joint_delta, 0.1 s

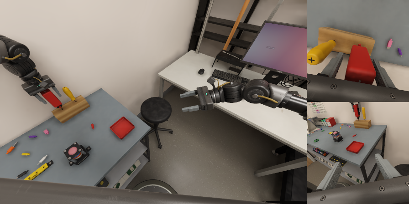R joints 75 51 -89 106 -26 28 -119, 503 -113 1084, -3 93 -38, 100 3 0, 78. L joints 110 55 -133 65 -71 21 151, 524 609 1033, -1 0 -100, -80 61 1, 66. Torso joints 827. Base. Camera 127 6 1519, 64 5 -76, 7 -100 0

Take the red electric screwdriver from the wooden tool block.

L491501503500508497501500 B500500500
